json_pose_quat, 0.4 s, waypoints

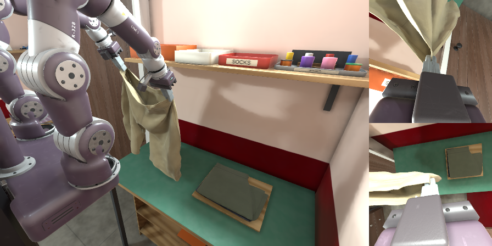R 437 -153 497, 50 4 -86, 6 -100 -2, 2. L 452 150 588, 52 -5 -85, -14 98 -15, 2. Base. Camera -112 -598 717, 75 50 -43, 56 -83 1
{"right": {"position": [0.437, -0.153, 0.497], "rotation": [0.016, -0.965, -0.025, -0.262], "gripper": 0.002}, "left": {"position": [0.452, 0.150, 0.588], "rotation": [0.267, -0.090, 0.958, -0.052], "gripper": 0.002}, "base": [0.000, 0.000, 0.000]}

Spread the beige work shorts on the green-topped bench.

{"right": {"position": [0.442, -0.163, 0.541], "rotation": [-0.002, -0.964, -0.050, -0.260], "gripper": 0.000}, "left": {"position": [0.448, 0.162, 0.583], "rotation": [0.263, -0.105, 0.958, -0.046], "gripper": 0.003}}
